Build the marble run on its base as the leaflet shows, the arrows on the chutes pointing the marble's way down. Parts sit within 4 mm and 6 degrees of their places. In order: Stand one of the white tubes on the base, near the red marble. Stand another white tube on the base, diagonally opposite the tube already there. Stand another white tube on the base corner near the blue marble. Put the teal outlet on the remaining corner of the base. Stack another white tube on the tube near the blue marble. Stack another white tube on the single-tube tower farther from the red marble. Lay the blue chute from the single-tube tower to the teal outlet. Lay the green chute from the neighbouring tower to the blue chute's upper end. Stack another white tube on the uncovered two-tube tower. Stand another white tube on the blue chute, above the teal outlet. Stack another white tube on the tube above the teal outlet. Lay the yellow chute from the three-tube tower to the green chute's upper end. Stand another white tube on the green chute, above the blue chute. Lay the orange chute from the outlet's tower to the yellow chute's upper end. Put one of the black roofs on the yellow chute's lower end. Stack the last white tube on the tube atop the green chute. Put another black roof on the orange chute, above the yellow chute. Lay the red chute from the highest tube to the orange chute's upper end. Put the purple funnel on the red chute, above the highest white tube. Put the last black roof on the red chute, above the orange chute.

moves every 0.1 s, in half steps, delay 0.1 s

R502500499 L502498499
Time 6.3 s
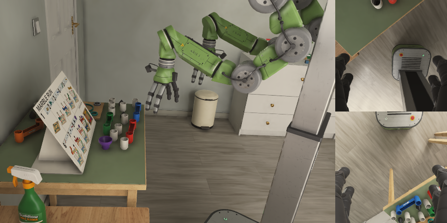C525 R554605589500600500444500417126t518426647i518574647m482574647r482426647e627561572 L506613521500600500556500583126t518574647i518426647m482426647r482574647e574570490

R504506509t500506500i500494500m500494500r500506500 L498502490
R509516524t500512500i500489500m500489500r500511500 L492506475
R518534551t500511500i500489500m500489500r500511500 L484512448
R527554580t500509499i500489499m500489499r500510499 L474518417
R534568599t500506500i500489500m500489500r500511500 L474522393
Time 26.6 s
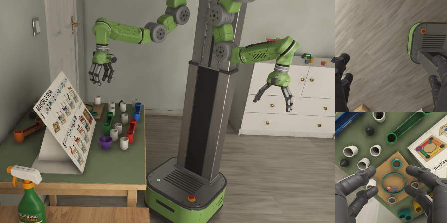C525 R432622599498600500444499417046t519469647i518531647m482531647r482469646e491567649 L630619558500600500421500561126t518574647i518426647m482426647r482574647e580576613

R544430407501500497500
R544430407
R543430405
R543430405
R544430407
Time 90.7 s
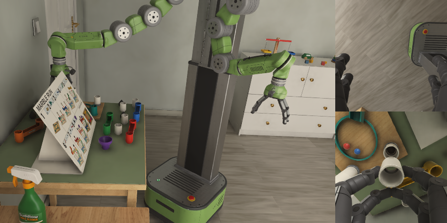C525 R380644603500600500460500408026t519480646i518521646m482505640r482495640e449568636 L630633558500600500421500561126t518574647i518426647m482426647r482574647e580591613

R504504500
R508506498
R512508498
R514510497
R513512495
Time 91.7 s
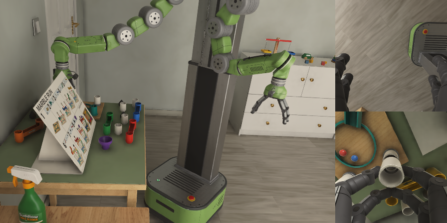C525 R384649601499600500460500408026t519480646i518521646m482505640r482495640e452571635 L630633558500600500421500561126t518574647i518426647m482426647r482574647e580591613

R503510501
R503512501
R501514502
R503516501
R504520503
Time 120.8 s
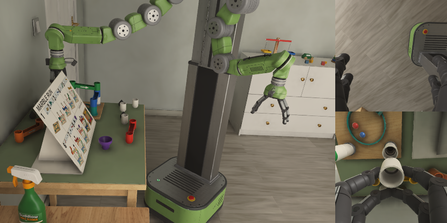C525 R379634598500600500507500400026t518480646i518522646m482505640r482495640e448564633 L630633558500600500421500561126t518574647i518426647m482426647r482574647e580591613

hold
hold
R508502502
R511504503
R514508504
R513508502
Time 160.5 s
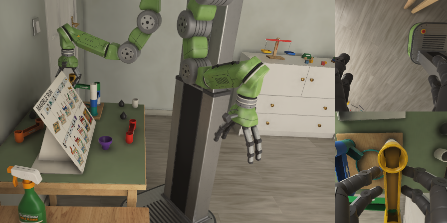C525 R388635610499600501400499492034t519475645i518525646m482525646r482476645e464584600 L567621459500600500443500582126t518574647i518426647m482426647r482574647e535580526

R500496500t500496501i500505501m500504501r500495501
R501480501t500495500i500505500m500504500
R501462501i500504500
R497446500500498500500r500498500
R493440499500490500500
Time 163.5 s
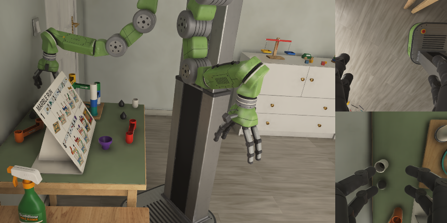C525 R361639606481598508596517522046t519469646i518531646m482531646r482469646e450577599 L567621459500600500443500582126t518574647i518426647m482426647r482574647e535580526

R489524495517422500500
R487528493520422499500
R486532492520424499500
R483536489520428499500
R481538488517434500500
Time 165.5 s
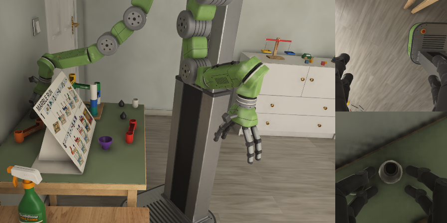C525 R353666602475596510534500594046t519469646i518531646m482531646r482469646e440576597 L567621459500600500443500582126t518574647i518426647m482426647r482574647e535580526

R503506500
hold
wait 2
Rt500505500i500495500m500495500r500505500
Rt500511500i500489500m500489500r500511500
Rt500512500i500488500m500488500r500512500
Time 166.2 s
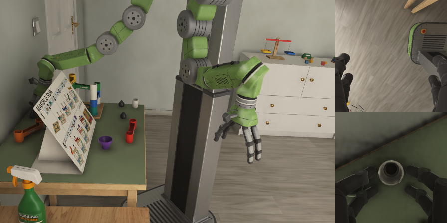C525 R353668602474596509534500594044t519470646i518530647m482530646r482470646e439576597 L567621459500600500443500582126t518574647i518426647m482426647r482574647e535580526

Rt500512500i500488500m500488500r500512500
Rt500505498i500491497m500493497r500507497
Rt500517492i500473487m500478489r500522489
Rt500528484i500458474m500466478r500534478
Rt500532483i500457474m500469480r500532480
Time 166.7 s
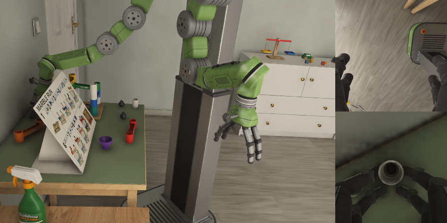C525 R353668602474596510534500594028t519478647i518523647m482515645r482485645e439576597 L567621459500600500443500582126t518574647i518426647m482426647r482574647e535580526

R501490501t500535482i500455474m500473484r500527484
R503474500t500534482m500474484r500526484
R506456503500502500500
R513446504500506500500i500455473
R523432511497516497500
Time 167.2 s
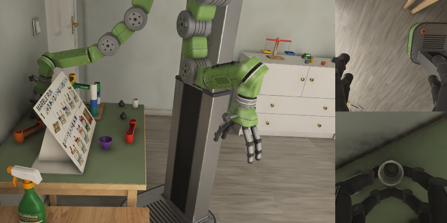C525 R353665602474596509534500594026t519479646i518521646m482505640r482495640e442576597 L567621459500600500443500582126t518574647i518426647m482426647r482574647e535580526

R537416516494532494500
R546404521491552495500
R552404524491568492500
R553410525493576490500
R552420524494580492500
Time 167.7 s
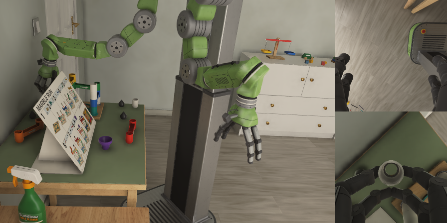C525 R363642606481597512564503577026t519480646i518521646m482505640r482495640e451578598 L567621459500600500443500582126t518574647i518426647m482426647r482574647e535580526

R554432521497580492500
R557438521500580492500
R557448521501576493500
R556460520503568494500
R554474518504562493500
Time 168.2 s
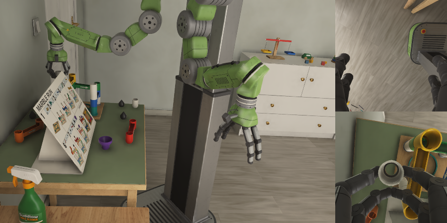C525 R377625612496599517598501519026t519480646i518521646m482505640r482495640e455575598 L567621459500600500443500582126t518574647i518426647m482426647r482574647e535580526

R557484518506558494500
R571494524507560496500
R591504531511566497500
R601512538511564497500
R600518540511550497500
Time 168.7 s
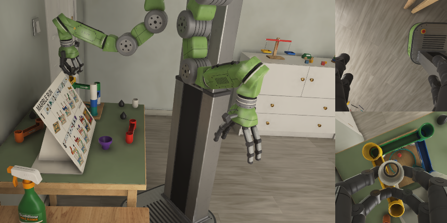C525 R394622617509598520594499465026t519480646i518521646m482505640r482495640e464575599 L567621459500600500443500582126t518574647i518426647m482426647r482574647e535580526

R584518533507532498500
R560514524
R536508515501506499500
hold
hold
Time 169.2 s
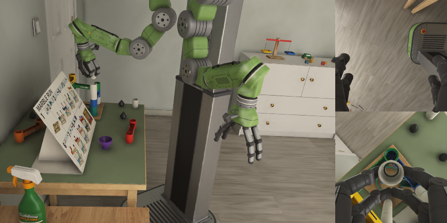C525 R412625624515596522582501442026t519480646i518521646m482505640r482495640e478578598 L567621459500600500443500582126t518574647i518426647m482426647r482574647e535580526

hold
hold
R504502507
R507506510
R510510512
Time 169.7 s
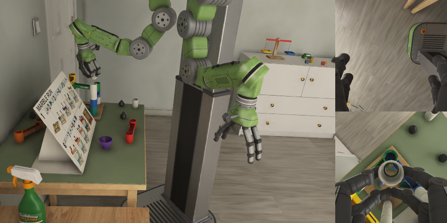C525 R413625625515596522582500442026t519480646i518521646m482505640r482495640e478578598 L567621459500600500443500582126t518574647i518426647m482426647r482574647e535580526

R510512515
R510514515
R509514514
R507514510
R506512508
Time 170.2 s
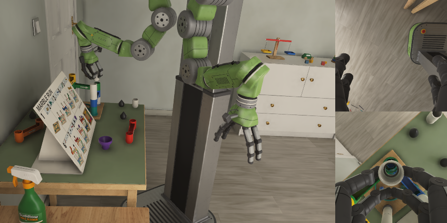C525 R415629629515596522582500442026t519480646i518521646m482505640r482495640e480579598 L567621459500600500443500582126t518574647i518426647m482426647r482574647e535580526

R504510507t499533483i501454472
R503508503
R501510501
R500514500
R500516500
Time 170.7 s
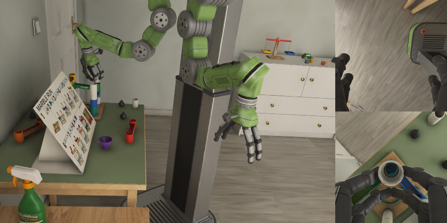C525 R416631630515596522582500442026t518480646i518521646m482505640r482495640e480580598 L567621459500600500443500582126t518574647i518426647m482426647r482574647e535580526

R500516500
R503520500
R504522498
R504518498
R504518498497500500500
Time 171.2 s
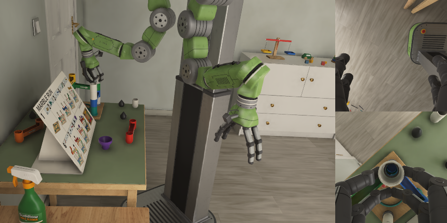C525 R416634630515596523582501442026t518480646i518521646m482505640r482495640e480581598 L567621459500600500443500582126t518574647i518426647m482426647r482574647e535579526

R503518500
hold
R503516500t500526489i500464483m500479488r500521488
R503510500t500509497i500486496m500492496r500508496
R503504500t500499500i500500501m500501500r500499500
R503502500t500499500i500501500
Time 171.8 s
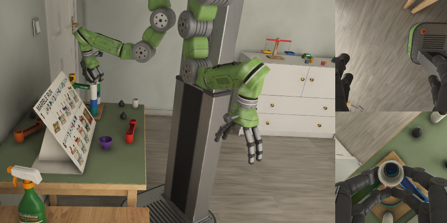C525 R416634630515596523582501442027t518479646i518522646m482506641r482494641e480581598 L567622459500600500443500582126t518574647i518426647m482426647r482574647e535580526

Rt500499500i500501500m500501500r500499500
Rt500499500i500501500m500501500r500499500
R503498500t500495500i500505500m500508501r500492501
Rt500489500i500510500m500518504r500482504
Rt500491500i500508500m500519504r500481504
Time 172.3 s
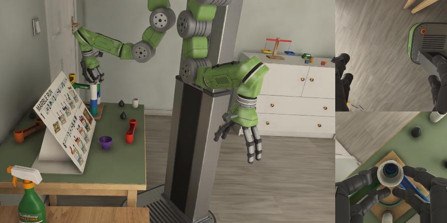C525 R416635630515596522582500442034t518475646i518525646m482509641r482491641e481581598 L567621459500600500443500582126t518574647i518426647m482426647r482574647e535580526

Rt500497500i500503500m500515503r500485503
Rm500509502r500491502
R500498500
R500484500
R500468500
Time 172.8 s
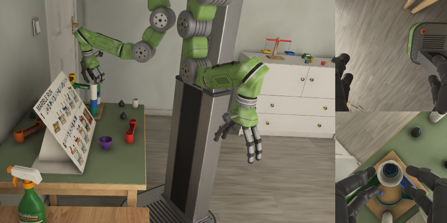C525 R416634630515596522581500442047t518468646i518531646m482530646r482470646e481581598 L567621459500600500443500582126t518574647i518426647m482426647r482574647e535580526

R501458501m500501500r500499500
R501460499
R496464496
R486470489499498499500
R465472473499494499500
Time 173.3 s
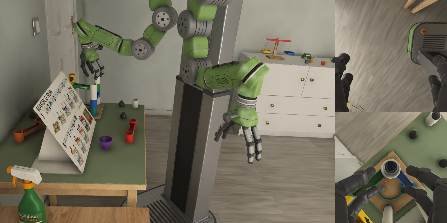C525 R415625629515596522582501442047t518468646i518531646m482531646r482469646e480578598 L567621459500600500443500582126t518574647i518426647m482426647r482574647e535580526

R445476456496490499500
R423482438493482499500
R410490426490474499500
R403496419487468499500
R402500418486464500500
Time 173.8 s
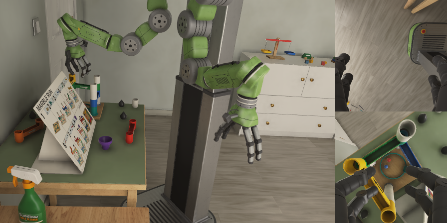C525 R400620617514597520588497453047t518468646i518531646m482531646r482469646e467575599 L567621459500600500443500582126t518574647i518426647m482426647r482574647e535580526

R406504419484460502500
R413508423484458502500
R432514433486464503500
R450518445489470506500
R468522453490476505500
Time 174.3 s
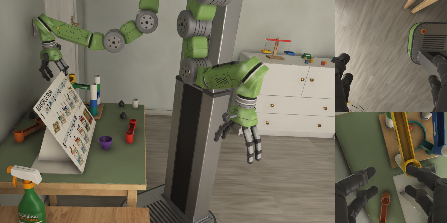C525 R376623595509599511599492487047t518468646i518531646m482531646r482469646e447572595 L567621459500600500443500582126t518574647i518426647m482426647r482574647e535580526

R478526457492478503500
R484534447492476503500
R488542434492472506500
R495554415492468506500
R502564402490466505500
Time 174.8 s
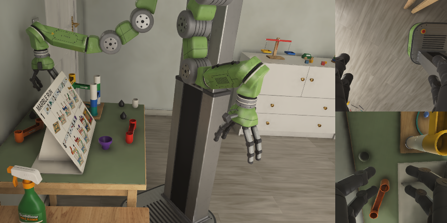C525 R370632581505600506599495510047t518468646i518531646m482531646r482469646e443573591 L567621459500600500443500582126t518574647i518426647m482426647r482574647e535580526

R508570395490470505500
R511570395492474506500
R513566402493480504500
R510556413496488504500
R507542438497494503500
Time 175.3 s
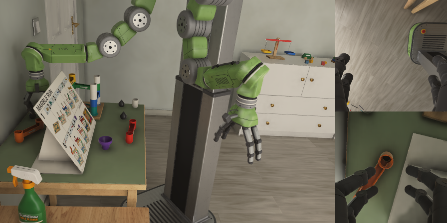C525 R372648557502600502595498532047t518468646i518531646m482531646r482469646e442575582 L567621459500600500443500582126t518574647i518426647m482426647r482574647e535580526

R505526460
R502512483
hold
hold
hold
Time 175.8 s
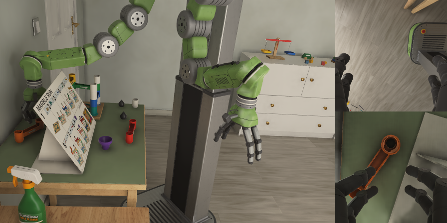C525 R372654547501600501594499535047t518468646i518531646m482531646r482469646e440573578 L567621459500600500443500582126t518574647i518426647m482426647r482574647e535580526

hold
R493498499500510503500t500502500i500498500m500497500r500503500
R486498495500524506500t500504500i500496500m500496500r500504500
R481498493500544508500t500501500i500499500m500499500r500501500
R479498494500560514500t500508498i500487497m500488497r500512497
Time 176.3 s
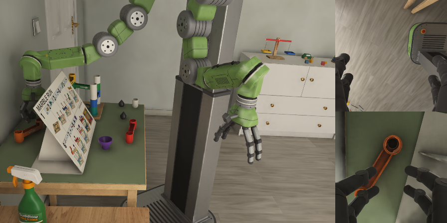C525 R370654546498600501597502524042t518471646i518529646m482528646r482472646e440573577 L567621459500600500443500582126t518574647i518426647m482426647r482574647e535580526

R476498494499568516500t500501500i500498500m500499500r500501500
R479498494499566516500t500507499i500489498m500489498r500511498
R483498495497550511500t500498501i500504501m500504501r500496501
R484498496499530507500i500504501m500504501r500496501
R489498497499514504500t500497501
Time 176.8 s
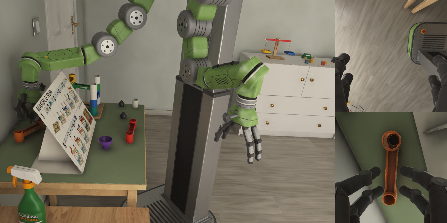C525 R364654545488599504596513473031t518475646i518522645m482522645r482478645e439573576 L567621459500600500443500582126t518574647i518426647m482426647r482574647e535580526

hold
hold
hold
R501520501
R501544501
